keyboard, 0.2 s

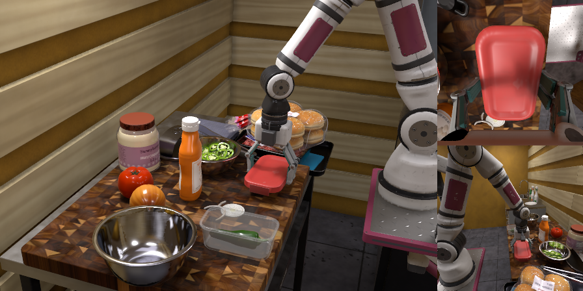R 146 612 1129, 0 100 0, 92 0 -40, 96. Camera 691, 1 43 90, 100 -2 0

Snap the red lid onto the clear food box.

> a7 r28 s18 e8 x12
